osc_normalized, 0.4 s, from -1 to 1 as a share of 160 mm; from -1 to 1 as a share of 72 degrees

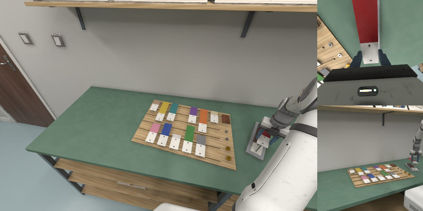R 535 -292 101, 1 0 -100, -47 -88 0, 49. Base. Camera 7 166 698, 75 15 -65, 19 -98 0

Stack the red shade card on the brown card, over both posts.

[0.002, 0.000, -0.053, 0.000, 0.000, 0.000, 0.31, 0.000, 0.000, 0.000]
